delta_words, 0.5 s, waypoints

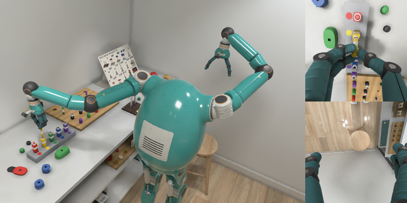R 471 663 1430, 0 100 0, -85 0 52, 126, tips 0 -75 146, 12 74 147, -12 74 147. L -531 928 1095, 4 100 1, -86 3 50, 2, tips 0 11 145, 12 -8 146, -12 -9 147. Base. Camera 1896, 5 55 84, 100 -9 0

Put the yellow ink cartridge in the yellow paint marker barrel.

R right 1 tipaway 0 L down 22 close 2t500499500i500501500m500501499 B501500500
